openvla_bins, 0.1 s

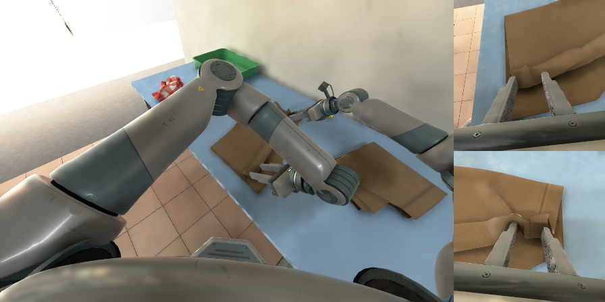R 313 -170 750, -46 1 89, 76 -52 40, 45. L 117 75 560, -46 1 89, 76 -51 40, 45. Base. Head 5 52. Camera 531, 0 -61 -79

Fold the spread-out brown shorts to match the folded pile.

132 131 124 125 130 126 91 132 130 124 123 130 126 91 128 128 128 128 128
